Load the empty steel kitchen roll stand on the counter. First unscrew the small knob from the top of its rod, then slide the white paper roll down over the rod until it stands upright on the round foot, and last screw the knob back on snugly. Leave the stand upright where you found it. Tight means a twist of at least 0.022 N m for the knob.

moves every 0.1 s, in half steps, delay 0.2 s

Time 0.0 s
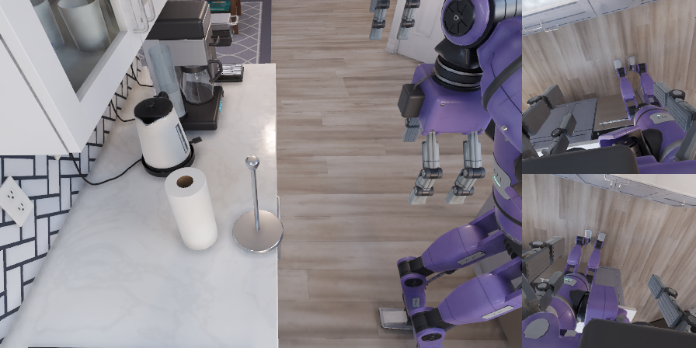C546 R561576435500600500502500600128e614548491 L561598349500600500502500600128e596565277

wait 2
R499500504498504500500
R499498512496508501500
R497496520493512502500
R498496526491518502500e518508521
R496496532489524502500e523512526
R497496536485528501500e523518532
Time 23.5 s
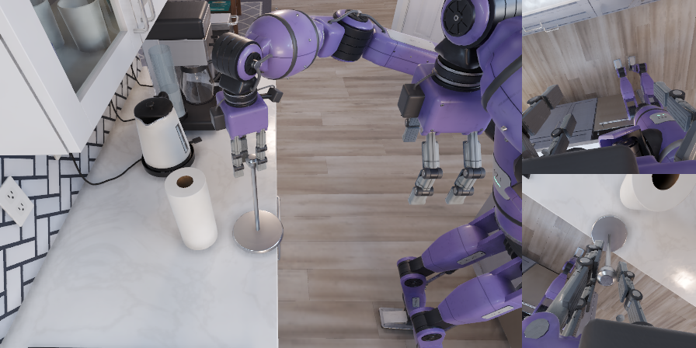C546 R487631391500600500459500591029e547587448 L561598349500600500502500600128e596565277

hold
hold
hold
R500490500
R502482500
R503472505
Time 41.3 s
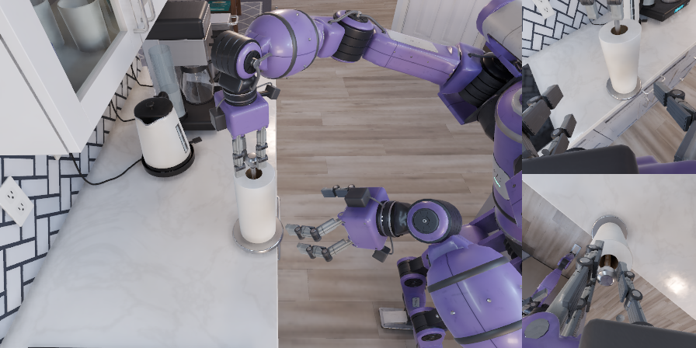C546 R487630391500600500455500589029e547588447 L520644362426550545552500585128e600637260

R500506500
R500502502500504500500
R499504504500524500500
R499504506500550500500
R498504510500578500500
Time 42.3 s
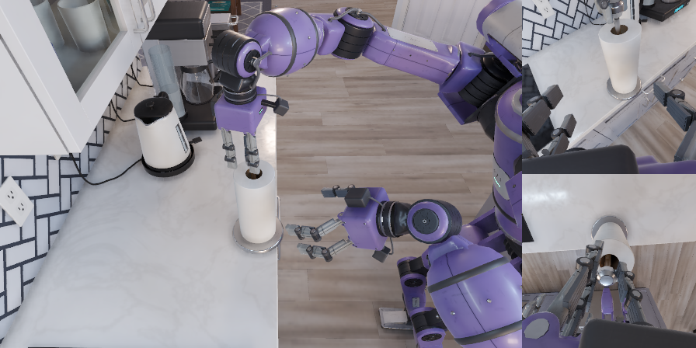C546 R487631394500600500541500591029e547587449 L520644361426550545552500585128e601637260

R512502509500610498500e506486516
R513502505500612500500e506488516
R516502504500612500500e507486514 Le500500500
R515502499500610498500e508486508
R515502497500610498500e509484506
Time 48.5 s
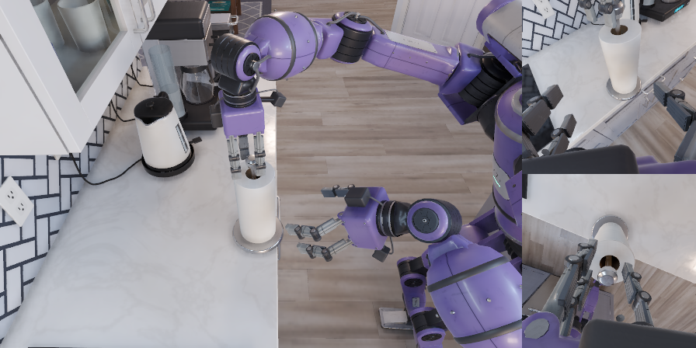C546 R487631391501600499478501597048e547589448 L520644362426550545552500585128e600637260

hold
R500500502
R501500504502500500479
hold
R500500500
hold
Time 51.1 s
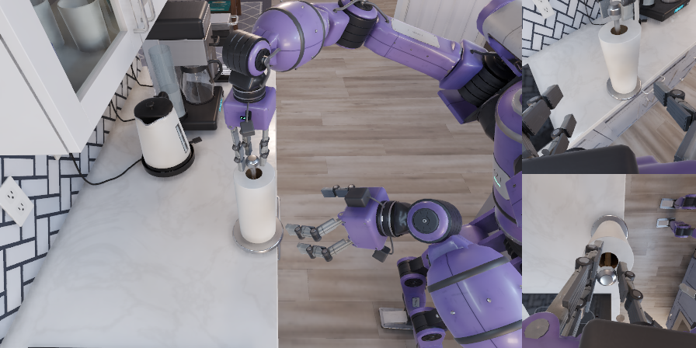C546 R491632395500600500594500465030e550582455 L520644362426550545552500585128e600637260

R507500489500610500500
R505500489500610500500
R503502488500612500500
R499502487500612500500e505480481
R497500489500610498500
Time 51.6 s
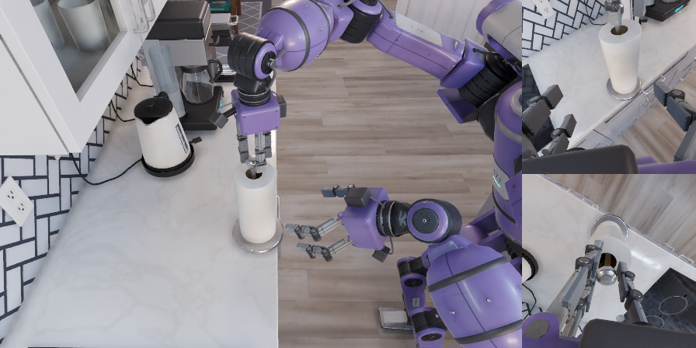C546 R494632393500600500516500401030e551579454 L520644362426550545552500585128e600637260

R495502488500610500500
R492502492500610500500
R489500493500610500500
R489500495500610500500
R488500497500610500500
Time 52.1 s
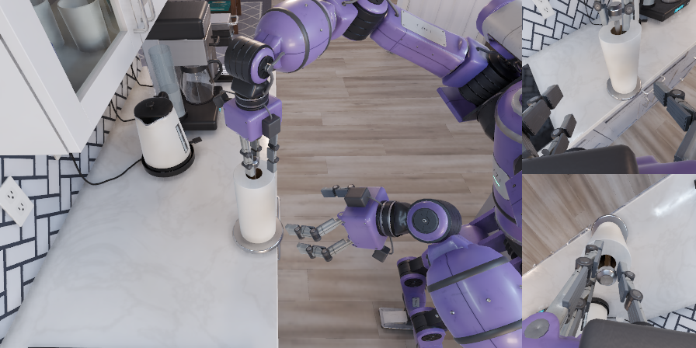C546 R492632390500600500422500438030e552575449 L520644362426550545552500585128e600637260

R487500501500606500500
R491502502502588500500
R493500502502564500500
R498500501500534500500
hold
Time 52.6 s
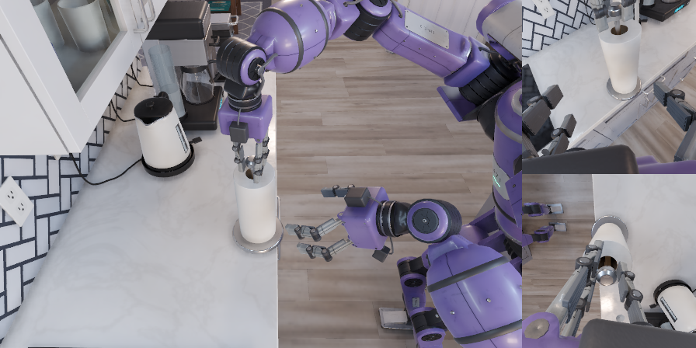C546 R489632389500600500405500531030e553573444 L520644362426550545552500585128e600637260

R500500500
hold
R500500500500500500518
hold
hold
hold
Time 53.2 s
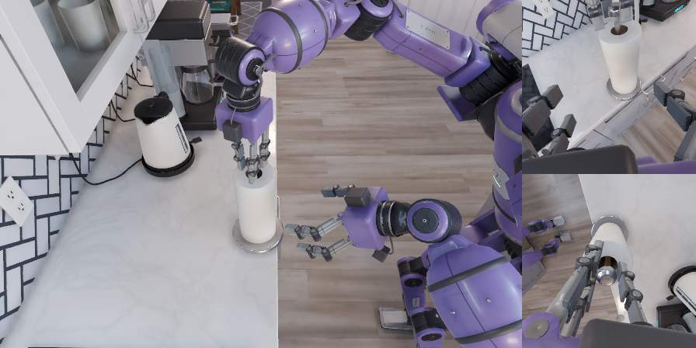C546 R489632389500600500411500545030e553572444 L520644362426550545552500585128e600637260

hold
hold
R500500500500496500500
R502500499500478500500
R504500499500454500500
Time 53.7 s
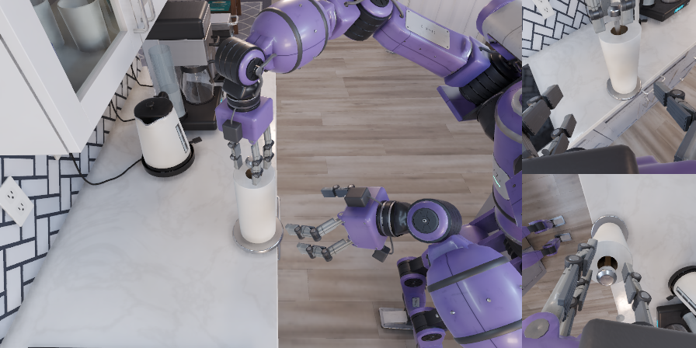C546 R489632389500600500410500544048e553572444 L520644362426550545552500585128e600637260

R508500500500428500500
R513502499500408500500e501500513
R512502501500400500500
R512500503500398500500
R511500507500398500500
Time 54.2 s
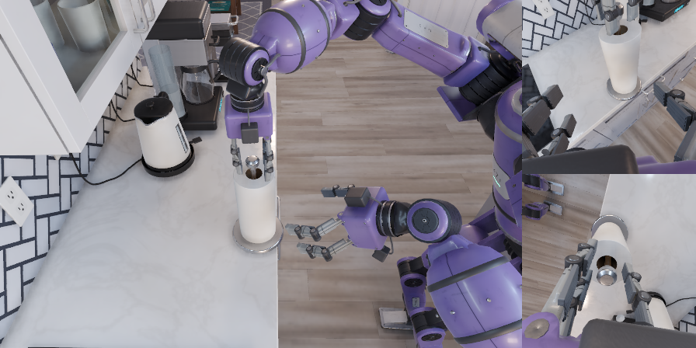C546 R491632389500600500401500484048e552573446 L520644362426550545552500585128e600637260

R508498508498398500500
R506500508500400500500
R506502510500402500500
R504500509500420500500
R502502507500442498500
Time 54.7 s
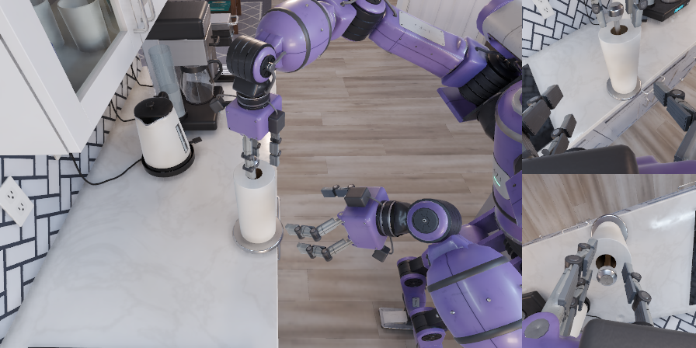C546 R493632391500600500457500410048e552576451 L520644362426550545552500585128e601637260

R500500502500468498500
R500500500500490500500
hold
R500500500
R500500502500500500480
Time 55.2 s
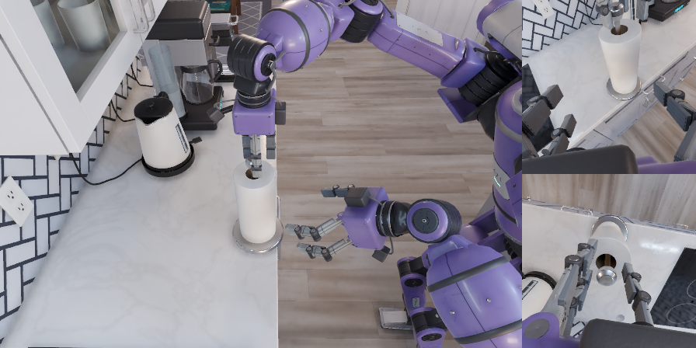C546 R494632392500600500493500400048e551578453 L520644362426550545552500585128e600637260

hold
hold
hold
hold
R500500500
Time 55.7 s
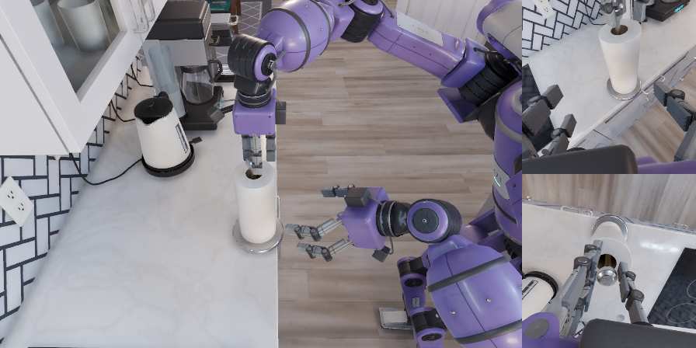C546 R494632392500600500493500400030e551578453 L520644362426550545552500585128e600637260

R500500500500504500500
R499500498500524500500
R499500496500548500500
R496500491500576500500e505486487
R494500490500598500500e505480479
R492500490500606500500
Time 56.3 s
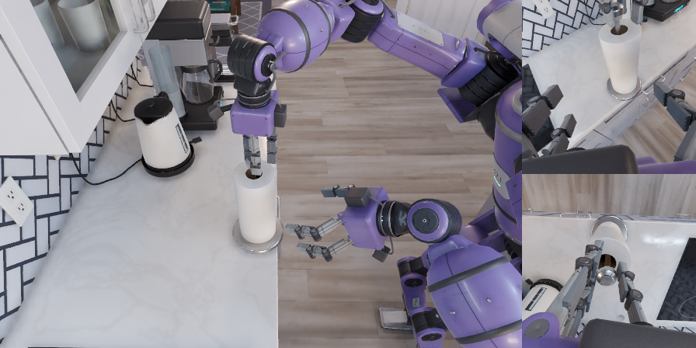C546 R494632391500600500475500403030e551578453 L520644362426550545552500585128e600637260

R489500493500606500500
R489500495500606500500
R488500497502606500500
R488500499502606500500
R489500503500602500500
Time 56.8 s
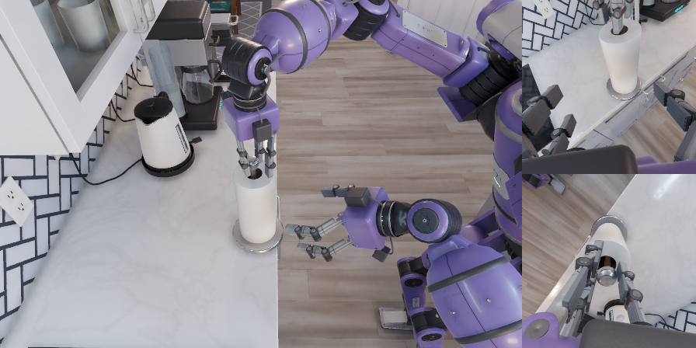C546 R491632389500600499406500467030e552574447 L520644362426550545552500585128e600637260

R491500504500576500496
R494500501500546500500
R497500497500522500500
hold
R498500500500500502500
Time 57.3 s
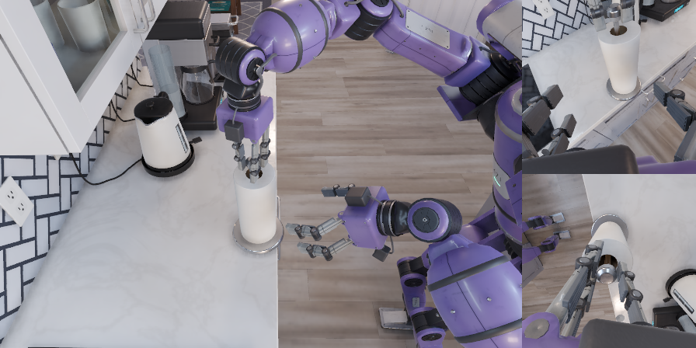C546 R489632390501600500410501543030e553572444 L521644362426550545552500585128e600637260

hold
R498500500500500500496
R498500500500500500508
hold
R498500501500498500490
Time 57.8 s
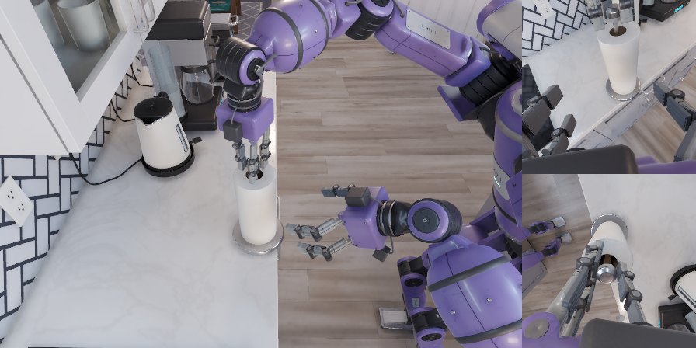C546 R489632389501600500411501546029e553572444 L520644362426550545552500585128e600637260

hold
hold
R498500500500500502534
R498500500
R498500500500500500500
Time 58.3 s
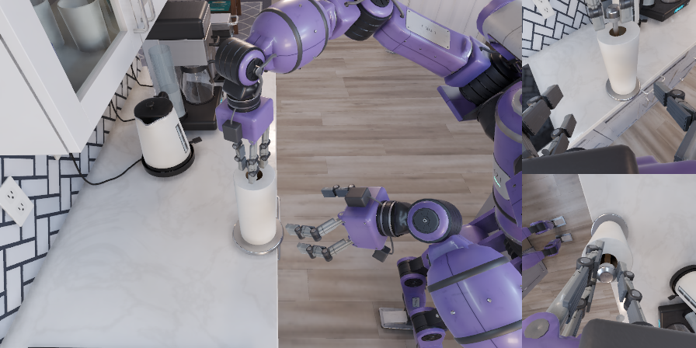C546 R489632389501600500411501546027e553572444 L520644362426550545552500585128e600637260

hold
hold
R502500500
R502496500
R500482500
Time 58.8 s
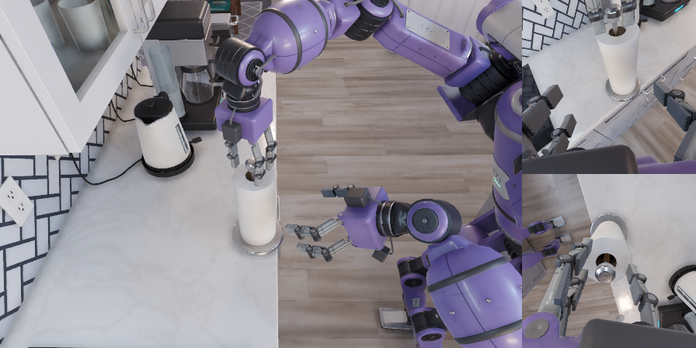C546 R489632389500600500411500546062e553572444 L520644362426550545552500585128e600637260

R502464500
R509440504
R524426510
R556444524
R586476537
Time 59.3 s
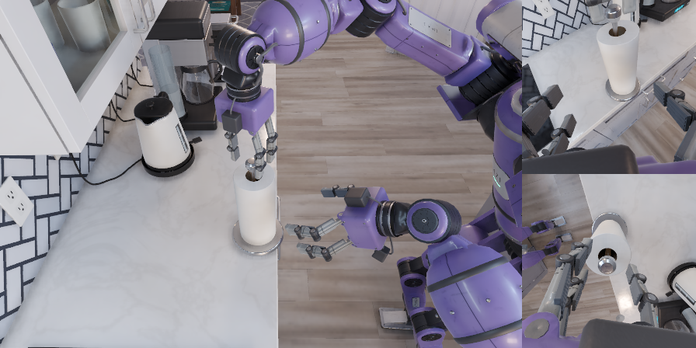C546 R490625390500600500411500546062e554569443 L520644362426550545552500585128e600637260

R594492543e546458589
R589494542e547464577
R569496529
R547498518e527484533
R522500510e516488512
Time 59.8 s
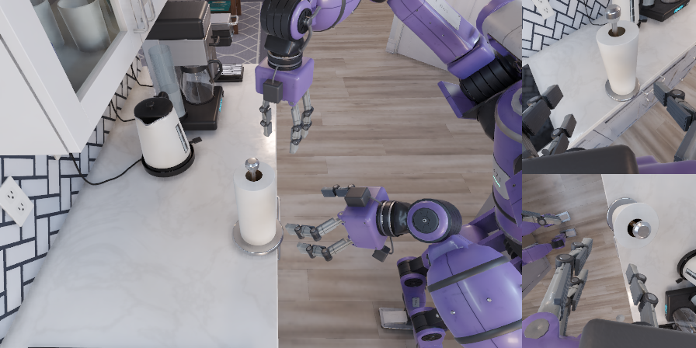C546 R510616399499600500411499546062e566558462 L520644362426550545552500585128e601637260

hold
hold
hold
hold
hold
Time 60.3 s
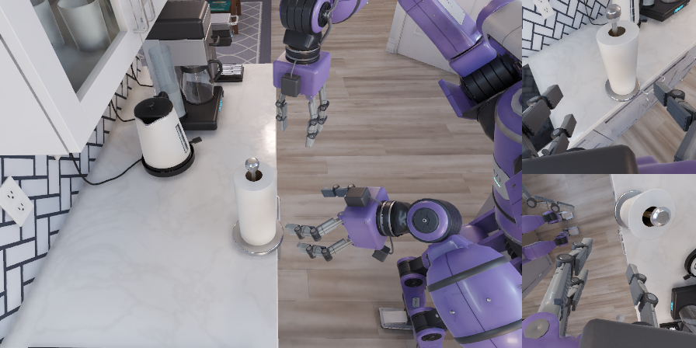C546 R516616401500600500411500546062e569555467 L520644362426550545552500585128e600637260

hold
hold
hold
hold
hold
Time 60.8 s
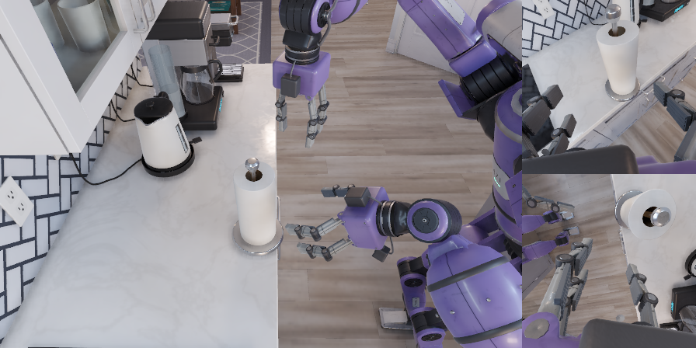C546 R516616401500600500411500546062e569555467 L520644362426550545552500585128e600637260

hold
hold
hold
hold
hold
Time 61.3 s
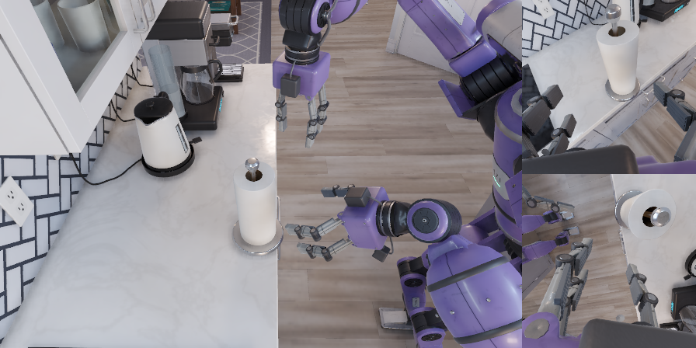C546 R516616401500600500411500546062e569555467 L520644362426550545552500585128e600637260

done
